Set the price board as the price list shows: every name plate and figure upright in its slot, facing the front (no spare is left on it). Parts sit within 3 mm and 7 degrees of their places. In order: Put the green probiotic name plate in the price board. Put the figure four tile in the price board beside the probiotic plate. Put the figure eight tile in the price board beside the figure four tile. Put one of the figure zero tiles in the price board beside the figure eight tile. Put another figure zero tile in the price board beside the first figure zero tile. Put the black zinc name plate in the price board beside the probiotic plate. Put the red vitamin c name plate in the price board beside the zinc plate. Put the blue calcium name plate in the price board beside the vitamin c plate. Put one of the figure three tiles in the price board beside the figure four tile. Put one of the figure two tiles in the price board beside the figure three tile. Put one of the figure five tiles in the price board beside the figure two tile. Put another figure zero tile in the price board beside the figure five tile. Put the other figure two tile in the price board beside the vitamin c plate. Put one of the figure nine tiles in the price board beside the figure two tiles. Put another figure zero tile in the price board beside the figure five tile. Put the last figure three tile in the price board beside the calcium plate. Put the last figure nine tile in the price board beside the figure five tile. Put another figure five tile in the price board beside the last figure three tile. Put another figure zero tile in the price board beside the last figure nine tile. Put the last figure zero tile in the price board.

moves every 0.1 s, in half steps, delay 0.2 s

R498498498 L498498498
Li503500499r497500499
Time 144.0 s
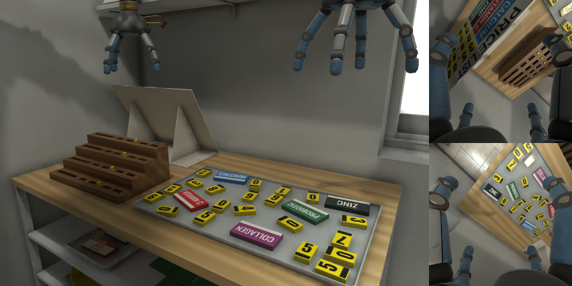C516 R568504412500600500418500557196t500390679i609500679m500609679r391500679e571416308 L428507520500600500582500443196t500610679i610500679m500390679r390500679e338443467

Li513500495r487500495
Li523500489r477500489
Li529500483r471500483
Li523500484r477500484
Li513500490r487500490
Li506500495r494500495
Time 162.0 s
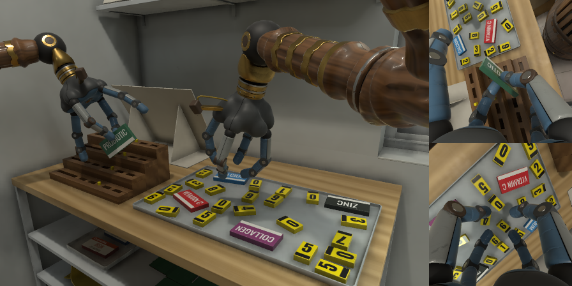C516 R508563415485597518553493585053t500463678i536500678m500535677r465500677e551505303 L421549451556582486473502404008t500514679i617500676m500487679r381500676e303499392

R519550496477518481500i502500501m500503501 L393518524543518517500e437478458
R513542495486512487500 L395522523542514523500e443476461
R509532494 L397526525539510529500e450476467
R507522495 L402532526536506532500e456472476
L418546532531502529500e460450506
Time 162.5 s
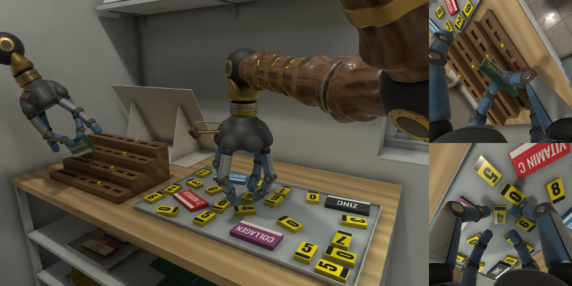C516 R513576414500600500564500576058t500461679i538500679m500538679r462500679e548504314 L394555459543590510456531416008t500514679i616500677m500487679r382500676e288495381

R500502498 L436562533521498525500e468432536
L467562528511498515500e490444547
L498548520e509466545
L498500500500500500500
hold
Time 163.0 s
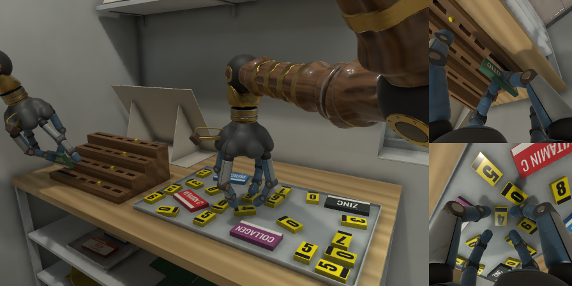C516 R514578414500600501564500577058t500461679i538500679m500539679r462500679e548505314 L377566466526593528448537423008t500514679i616500677m500487679r382500676e279484381

hold
hold
hold
L518490500491492496500
L540480502482486490500t500493496m501508496
L569468504469478483500
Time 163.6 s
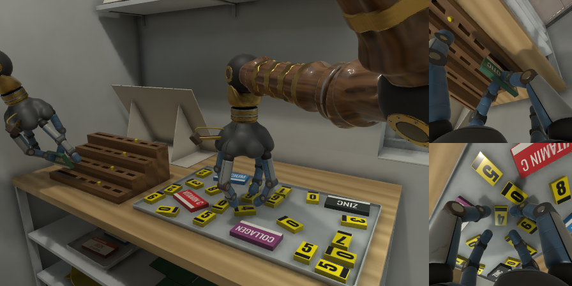C516 R514578413500600501564499577058t500461679i538500679m500539679r462500679e548505314 L378566466526593526450536421008t500514679i616500677m500487679r382500676e279484383

L587458504459472479500e561512560
L597450496456474478500e565514559
L597446488454476478500e564512553
L590442480454478478500
L587440476453480480500
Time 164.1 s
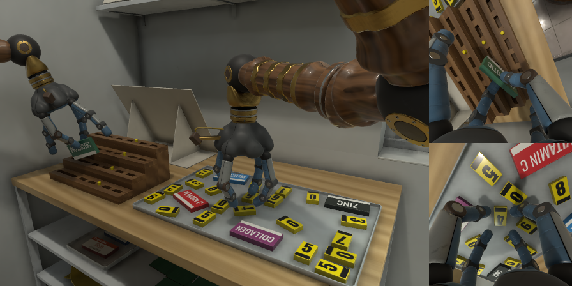C516 R514578414500600500564500577058t500461679i538500679m500539679r462500679e548505314 L401555466540591499475510404008t500513678i616500677m500486679r382500676e294486397

L584438471453482480500
L582436470451484481500
L576434469449486481500
L572432468446486482500
L568430469444488484500m500509495
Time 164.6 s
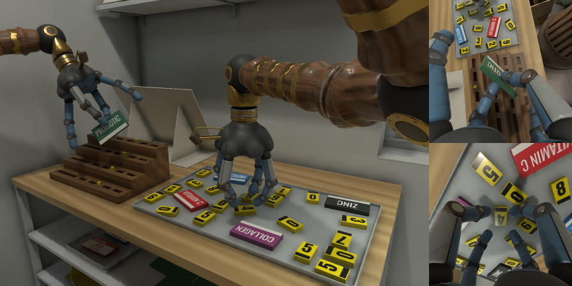C516 R514578414500600501564500577058t500461679i538500679m500539679r462500679e548505314 L424537457558575468490467406008t500513678i616500677m500486679r382500676e308487407

L564428469442488484500
L557430471440490485500
L551432474437490487500
L545438479435490490500
L540444484432490494500
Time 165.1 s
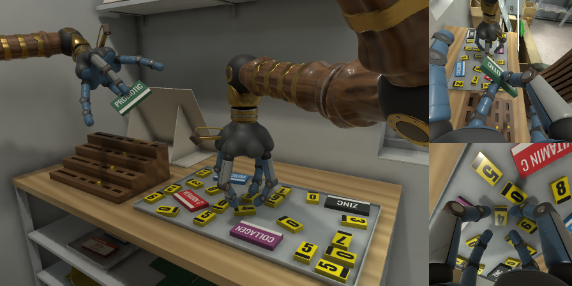C516 R514578413500600501564500577058t500461679i538500679m500539679r462500679e548505314 L440518450570544444492427432008t500513678i616500677m500486679r382500676e319490411

L538456494431488498500
L539468500430486501500
L541480509429484505500
L544492515430482510500
L551500521434478514500
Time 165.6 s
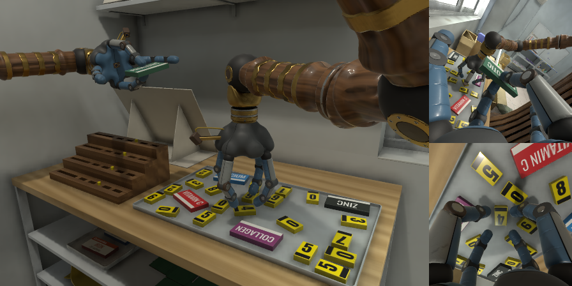C516 R514578414500600501564500577058t500461679i538500679m500539679r462500679e548505314 L453504449579499438497400497008t500513678i616500677m500486679r382500676e333497410

L558504527437474515500
L565506530440468514500
L569504533442464512500
L567498533443460506500
L561490529448458503500e501542455
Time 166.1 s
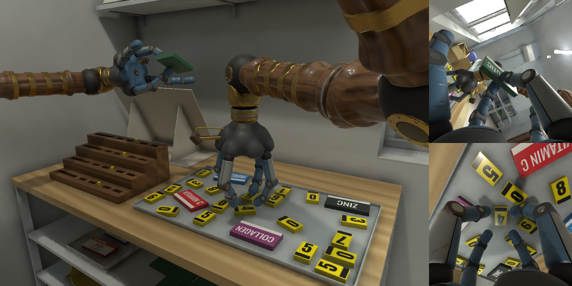C516 R514578413500600501564500577058t500461679i538500679m500539679r462500679e548505314 L471504458592481466502416554008t500513678i616500677m500486679r382500676e337506403

L542490521461466500500
L520492512476476499500
L507496504
L500498500498494500500
hold
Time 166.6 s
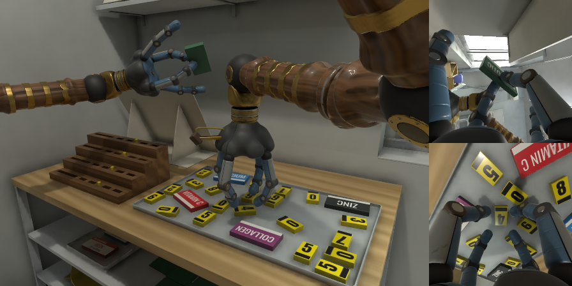C516 R514578413500600501564500577058t500461679i538500679m500539679r462500679e548505314 L481502465597475496487437577008t500513678i616500677m500486679r382500676e337513395

hold
L506494501490490498500
L511492506477480495500
L511492506463470492500
L507496508453462490500
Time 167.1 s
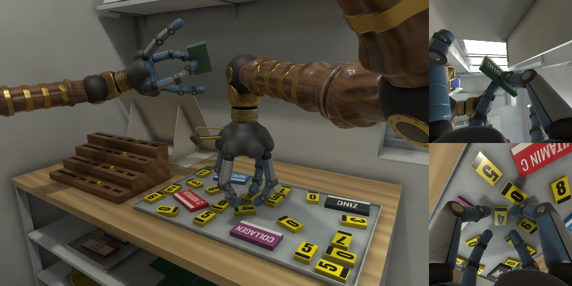C516 R514578414500600501564500577058t500461679i538500679m500539679r462500679e548505314 L483501466596474507479444581008t500513678i616500677m500486679r382500676e338516391

L494508507447458489500
L483520503445458490500t500494497m499510495
L474534498444460492500
L468544497442464494500
L464552496442470496500
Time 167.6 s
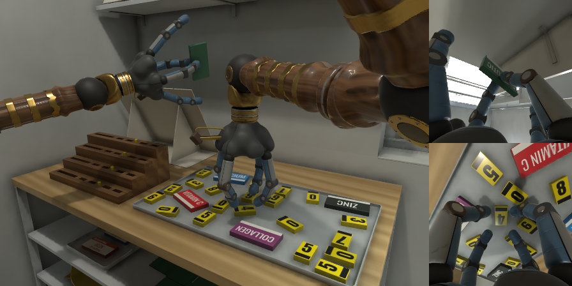C516 R514578413500600501564500577058t500461679i538500679m500539679r462500679e548505314 L480506470583481552446489583008t500513679i616500677m500486679r382500676e338527371

L460558496441474498500e483502484
L456560497439476499500
L452558496436480501500
L446548495436482503500
L446532497438484503500
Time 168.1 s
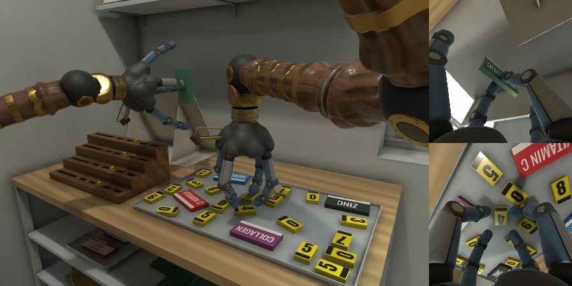C516 R514578413500600501564500577058t500461679i538500679m500539679r462500679e548505314 L470521470569511571429530564008t500513679i616500677m500486679r382500676e334529366

L456512495452488504500
L473496494468492505500
L487494495483496504500
hold
hold
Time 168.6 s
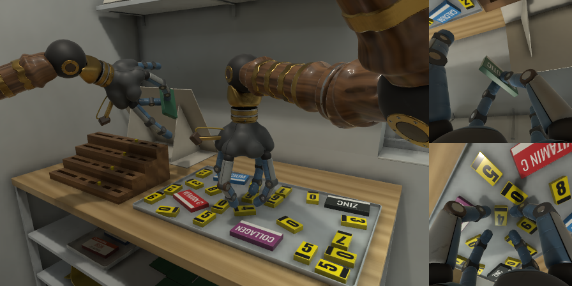C516 R514578413500600501564500577058t500461679i538500679m500539679r462500679e548505314 L459528469560544567422551537008t500513679i616500677m500486679r382500676e327523375

hold
R498500498
Re495490503 Le498488498
Re493482505 Le500480492
Re491476504 L497500497e501474488
Re489476504 Le501472488
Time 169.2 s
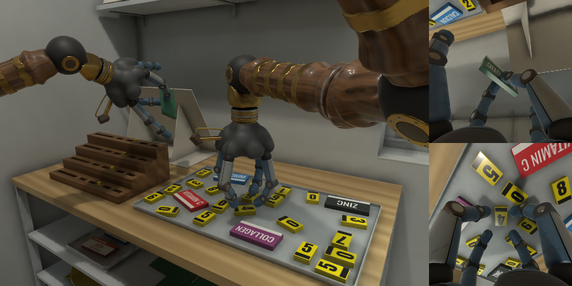C516 R514578413500600500564500577058t500461679i538500679m500539679r462500679e547503314 L459527469560544567422550537008t500513679i616500677m500486679r382500676e327520375

Re489472504 Le503470488
Re489474504 Le504470489
Re491476504 L498498500e504474491
Re493480505 Le503478495
R498496498e495484505 L498498498e502482498
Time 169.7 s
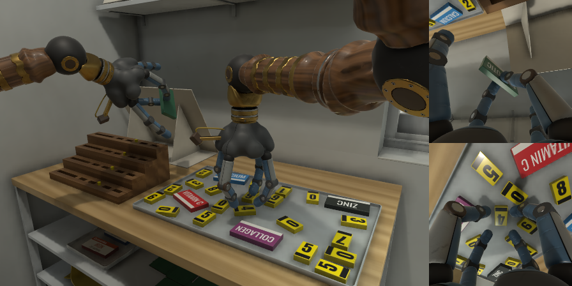C516 R514578413500600500564500577058t500461679i538500679m500539679r462500679e545496314 L459528469560544567422550537008t500513679i616500677m500486679r382500676e327513370

Le502490500
hold
hold
hold
L495494497
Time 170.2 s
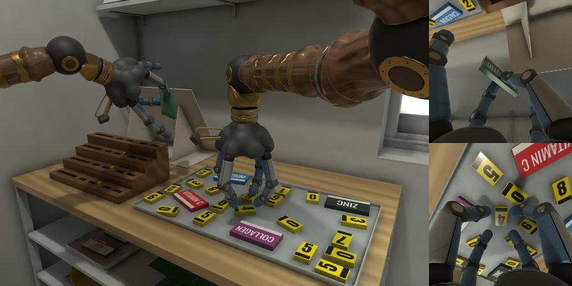C516 R514578413500600501564500577058t500461679i538500679m500539679r462500679e544494314 L459528469560544567422550537008t500513679i616500677m500486679r382500676e327511370

L478484497494498499500
R500498500 L454478496486496497500
L424488494473488494500
L397504494460480494500
R498496498 L387518492455476492500
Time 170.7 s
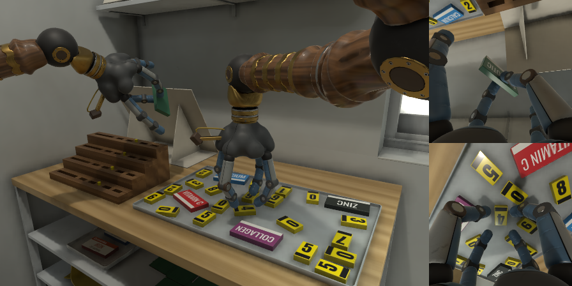C516 R514578414500600501564500577058t500461679i538500679m500539679r462500679e544494314 L449525468558550564422556527008t500513679i616500677m500486679r382500676e321509369

R500496498 L387528492454474494500
L389536495456474497500
R500500500 L391540495458472497500
R500500500 L391544495458470497500
L393548494459468499500e490502478
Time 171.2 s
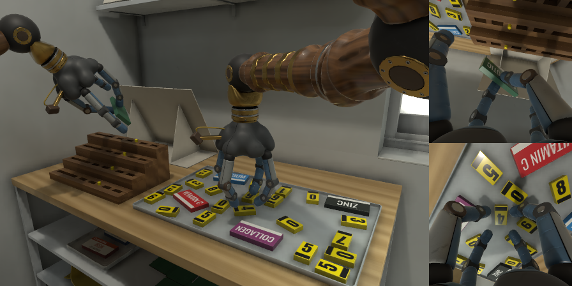C516 R514578414500600501564500577058t500461679i538500679m500539679r462500679e544494314 L422533466548569554424563487008t500513679i616500677m500486679r382500676e311507363

L393552496461466502500
L396556496463466502500
L400562499464466505500
L403568502466466505500
L419578507472470504500
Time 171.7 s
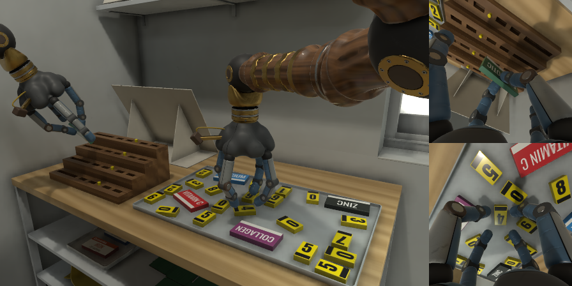C516 R514578414500600501564500577058t500461679i538500679m500539679r462500679e544494314 L393548465535585539435552444008t500513679i616500677m500486679r382500676e307507355

L438586513480478506500
L470574514491488504500
L499554514
L507528508
L502506500500500502500
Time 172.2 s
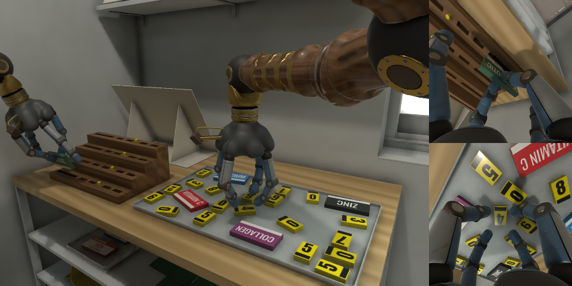C516 R514578414500600501564500577058t500461679i538500679m500539679r462500679e544494314 L377570468526592528448538424008t500513679i616500677m500486679r382500676e310509356

hold
hold
R509500508505502495500 L501498494504500501500
R519502518510502490500 L502498492508500502500m501509495
R524504521513502486500 L502504492
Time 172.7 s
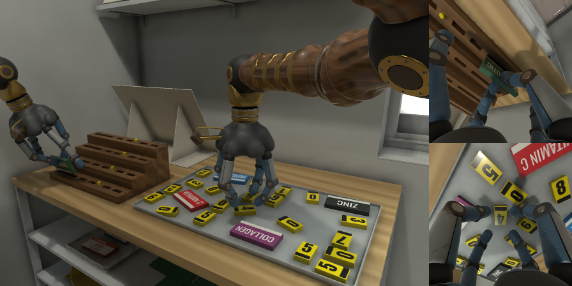C516 R514578414501600501564499576058t500461679i538500679m500539679r462500679e544494314 L377571469525593528447537424008t500513679i616500677m500486679r382500676e311509356

R524508523515502487500 L501508496
R519514518512502490500 L500508498
R510518508508500493500 L498504500
R504514501 L496500501
L496498499502498500500
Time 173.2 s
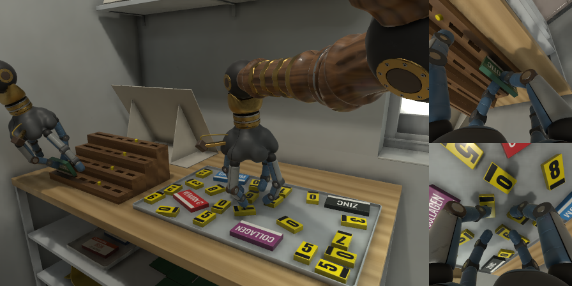C516 R520581420511599512565484574058t500461679i538500679m500539679r462500679e543495313 L377573468524592531447539425008t500513679i616500677m500486679r382500676e311510354

R502504498 L500500498503496505500
L505502495505496507500
R507504495t500498501 L505502495
R512504490 L501500494
R510502490t500497502 L501500496497500503500
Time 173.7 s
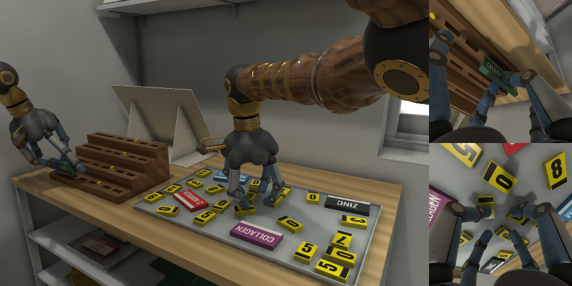C516 R521582420511599512565484574056t500463678i538500679m500539679r462500679e543495313 L377574468521592534448539424008t500513679i616500677m500486679r382500676e313511353

R505500495t500496502 L502498500493500505500
R502490498 L505500505486500509500
R501480496t500496502e509492504 L508500510479500514500
R493476492498500502500t500499500 L512502513476500515500
R486480487492500507500t500501499 L512506513476500517500t500495497m500506497
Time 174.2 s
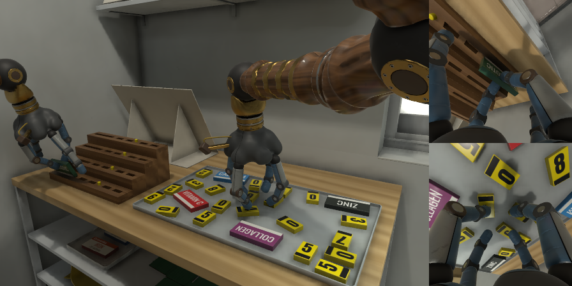C516 R522580419511599512565483574060t500460680i538500679m500539679r462500679e544494312 L378574469514596524445528421007t500513679i616500677m500487679r382500676e314508363

R480488477487500512500t500502499 L510510510478500516500t500499499m500502499
R476496470485500515500 L510514508481500512500t500501500m501500500
R477502475487500512500 L505508503t500502501m500499500
R485504483490500508500 L500500500498500502500t500502500
R492502490 Lt500502500m500497500
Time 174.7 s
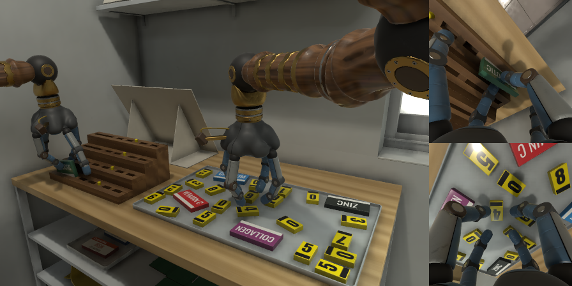C516 R517578414502600502566497575058t500461679i538500679m500539679r462500679e544494312 L380576472503600506443507418009t500515679i616500677m500486679r382500676e318502381

hold
Lt500501500
hold
hold
hold
Lm500498501
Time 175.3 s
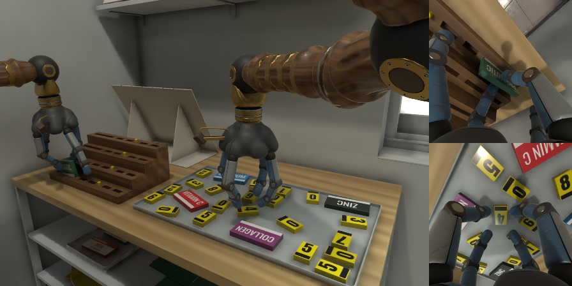C516 R516578413500600500566500575058t500461679i538500679m500539679r462500679e544494313 L380576471503600506443507418013t500517679i616500677m500484678r382500676e318502381

hold
R500500498
Lm500497501
hold
R500498498
L498496498498500498500
L498494500497500495500
L498492502495500495500
L498492500495500495500
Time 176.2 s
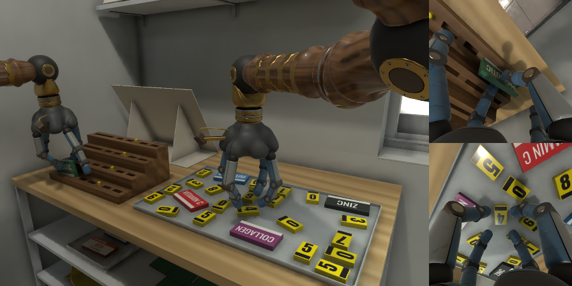C516 R516578413500600500566500575058t500461679i538500679m500539679r462500679e544494313 L380576471504600505443507418015t500517679i616500677m500483679r382500676e318502381

L496494499497500495500i505500497m500501500r495500497
Li516500492r485500491
Li517500490r480500487
Li520500487r484500489
Lt500495500i517500487m500506500r485500488
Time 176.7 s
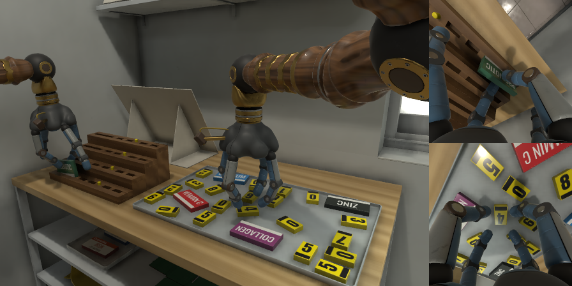C516 R516578413500600500566500575058t500461679i538500679m500539679r462500679e544494313 L379575472508600502444506418015t500517679i629500670m500483679r369500669e318501382

Lr490500492
Lt500495500m500506500
Lt500498499m500504498
Lt500496497i497500503m500509495r504500503
Lt500494496i493500506m500511493r507500506
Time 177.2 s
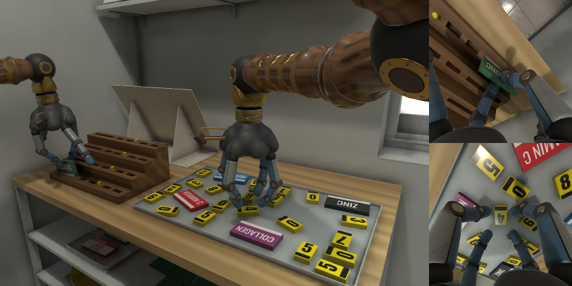C516 R516578413500600500566500575058t500461679i538500679m500539679r462500679e544494313 L379574472508600502444506418009t500514680i645500658m500486681r354500657e318501382

Lt500493496i492500506m500510494r508500506
Lt500492496i492500506m500510494r508500506
Li492500506m500510495r508500506
Li492500505r508500505
Li492500505r508500505
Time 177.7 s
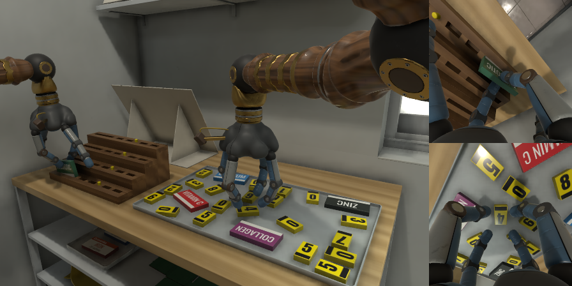C516 R516578413500600500566500575058t500461679i538500679m500539679r462500679e544494313 L379575472508600502444506418007t500513679i635500666m500487679r365500666e318501382

Li492500505m500511494r508500505
Li492500505r508500505
Li491500505r508500505
Li491500504r509500504
R500506498500502500500 L500494498i493500503r508500504
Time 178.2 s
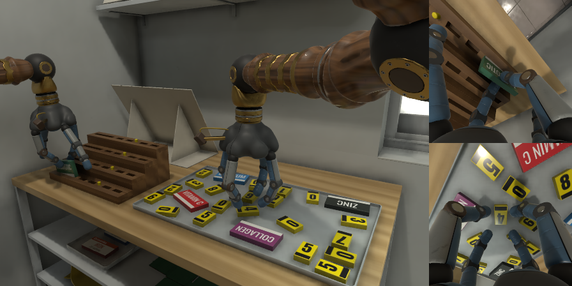C516 R516578413500600500566500575058t500461679i538500679m500539679r462500679e544494313 L379575472508600502444506418007t500513679i624500673m500486680r376500673e318501382

R500516498 L500490498
R500524498e494502507 L499488496504500499500e494496501
R500528498e494502507 L497486493509498498500
R500524498e494504507 L496486491515498495500
R498518498e495504505 L495490487522498492500
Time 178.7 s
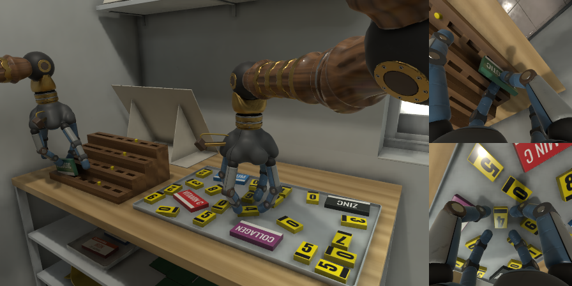C516 R516583413500600499566500575058t500461679i538500679m500539679r462500679e543495313 L379572472508600506444509418007t500513679i616500676m500487680r385500677e316501380

R498510498t500506500i494500500m500495500r506500500 L493492486526498493500
R500506498t500511500i489500500m500490500r511500500 L495492485526498493500
Rt500502499i496500499m500497499r504500499 L495496487522498492500
R500504498t500504498i493500497m500493497r508500497 L496498489518500494500
Rt500504497i491499496m500492496r508500496 L498500491513500497500
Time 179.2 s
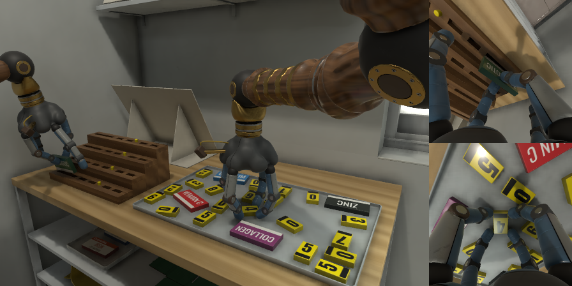C516 R516586413500600500566500575047t500467679i533500679m500534679r467500679e542496314 L378570469515595527447531421007t500513679i616500676m500487680r385500677e314510360

Rt500505498i492499497m499493497r507500497 L501500494509498498500
Ri494498498r505501498 L501500496
Rm498496499r505502498 L499500496502500500500
R500498498i495497498
R500492498
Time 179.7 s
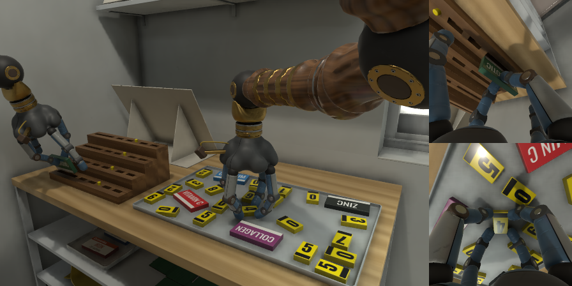C516 R516586413500600499566501575045t500468678i531501678m501532677r469499678e542496314 L378571468516592534448538423007t500513679i616500676m500487680r385500677e315512353

R500480498m497495498 L500498498
R500466498
R500468498i495496498
hold
hold
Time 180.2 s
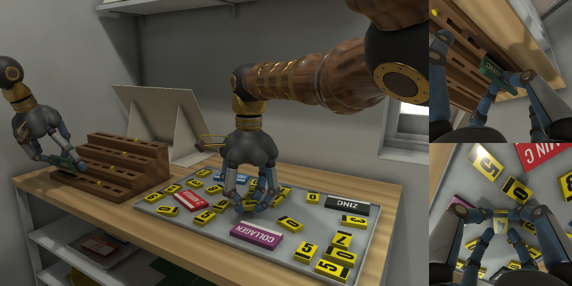C516 R516581413500600500566500575045t500468678i531501678m501532678r469499678e543495313 L378571468516592535448538423007t500513679i616500676m500487680r385500677e314512353

hold
L498508498502500498500
R498498498 L497514497503502497500
Ri495495498m496495498r505503498 L497510497
L496504499
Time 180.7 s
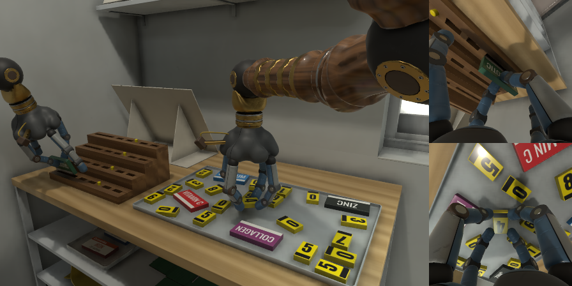C516 R516581413500600500566500575045t500468678i531501678m501532678r469499678e543495313 L378573468517592535448539424007t500513679i616500676m500487680r385500677e314512352

L496500501
L496500501502498500500
L500502498503496505500
L505502495505496507500
L506500493505498505500
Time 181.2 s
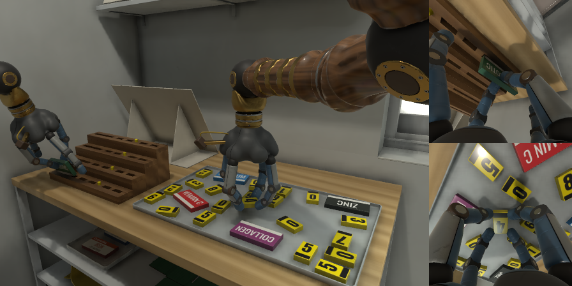C516 R516580413500600500566500575045t500468678i531501678m501532678r469499678e543495313 L377574469516592537448539424007t500513679i616500676m500487680r385500677e315513351

L499498494
L499498496497500503500
L500500500491500504500
L505500507486500507500e525498544
L506500509481502512500e539498557
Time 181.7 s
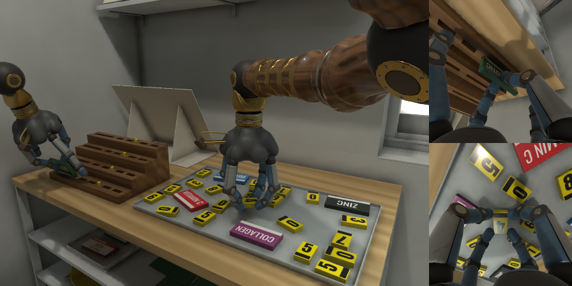C516 R516580413500600500566500575045t500468678i531501678m501532678r469499678e543495313 L377574468512593536448536423007t500513679i616500676m500487679r385500677e316513353

L510504508478500516500e529486574
L510504510478500516500m500510495e516474587
L508506510479500514500t500497499m500505498
L508508510481500512500t500501500m500499500
Ri495494498m495495498r505504498 L505506505488500510500
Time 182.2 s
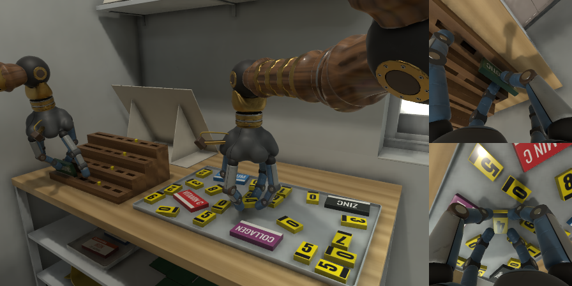C516 R516581413500600500566500575045t500468678i531501678m501532678r469499678e543495313 L379575470501598518444516419007t500513679i616500676m500487679r385500677e322510367

Lt500502499m500499499
Lt500502499m500497500
Lt500502500m500496501
Lt500502500m500496501
Lt500501500m500496501
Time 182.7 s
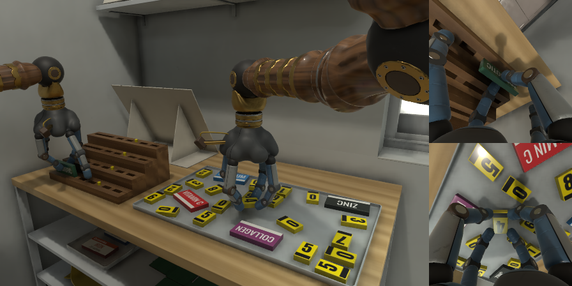C516 R516580413500600500566500575045t500468678i531500678m501532678r469499678e543495313 L380576471496599511444507418012t500517679i616500676m500485679r385500677e324506377

Lm501495501
R496486501507500506500 L502482498
R491466506516496512500 L509454496m501493502
R486454509531488519500e522494443 L533438491492496490500t500502500i513500493m500495501r486500493
R479454514546476526500e522496417 L567438484479490475500i517500491m500499500r483500491
R478460516554466526500e509506408 L592448479470484467500i521500487r483500490
